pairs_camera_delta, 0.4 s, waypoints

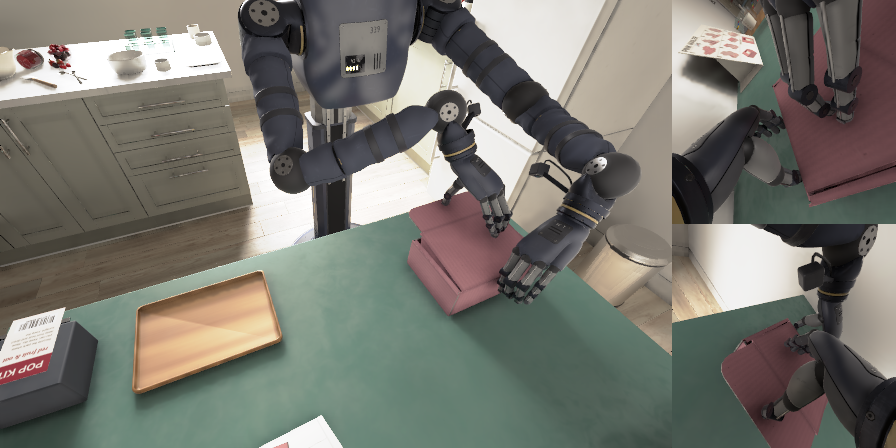R 285 -23 666, 0 72 70, 76 46 -47, 96, tips 15 -11 122, 21 105 124, 4 106 126, -12 107 122, -28 103 103. L 352 105 599, 7 80 59, 89 -32 33, 72, tips 15 -3 125, 21 -91 126, 4 -90 126, -13 -91 122, -28 -93 108. Base. Camera 1419, 0 -72 -70

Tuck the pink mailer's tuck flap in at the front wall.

R: position x=-2 y=+15 z=+19 rotation rx=-0.1 ry=+0.1 rz=+0.0 thumb thumb_x=+1 thumb_y=+1 thumb_z=+1 index index_x=+0 index_y=+0 index_z=+0 middle middle_x=+0 middle_y=+0 middle_z=+0 ring ring_x=+0 ring_y=+0 ring_z=+0 little little_x=+0 little_y=+2 little_z=+0 | L: position x=-4 y=+0 z=+2 rotation rx=+0.7 ry=-0.4 rz=+0.3 thumb thumb_x=+0 thumb_y=+0 thumb_z=+0 index index_x=+0 index_y=+0 index_z=+0 middle middle_x=+0 middle_y=+0 middle_z=+0 ring ring_x=+0 ring_y=-1 ring_z=+0 little little_x=+0 little_y=+0 little_z=+0
